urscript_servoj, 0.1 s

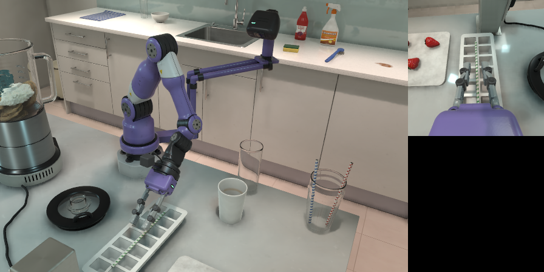R joints -29 26 131 52 1 -117, 345 -41 82, 58 -58 -57, -71 -71 0, 22. Camera 964 -86 649, -83 25 -49, 28 96 2
servoj([-0.5137, 0.4550, 2.2917, 0.9102, 0.0173, -2.0473])
rq_move(187)

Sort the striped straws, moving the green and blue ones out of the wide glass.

servoj([-0.5136, 0.4810, 2.2901, 0.9098, 0.0026, -2.0268])
